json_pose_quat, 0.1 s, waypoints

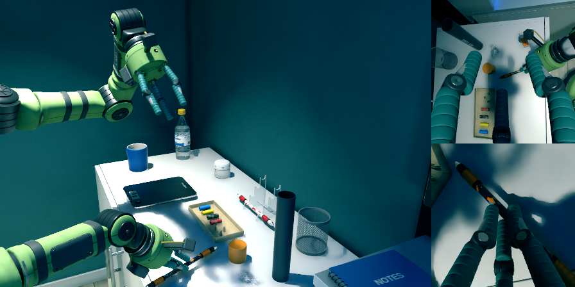R 505 265 811, 31 62 -72, 62 -70 -34, 12. L 471 296 1174, 59 -34 -73, -40 -91 9, 51. Camera 818 -380 1355, -32 89 -33, 94 34 0
{"right": {"position": [0.505, 0.265, 0.811], "rotation": [0.273, -0.886, -0.272, -0.258], "gripper": 0.012}, "left": {"position": [0.471, 0.296, 1.174], "rotation": [0.118, 0.914, -0.175, 0.348], "gripper": 0.051}}

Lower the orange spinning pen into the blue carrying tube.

{"right": {"position": [0.508, 0.257, 0.848], "rotation": [0.306, -0.868, -0.272, -0.281], "gripper": 0.000}}
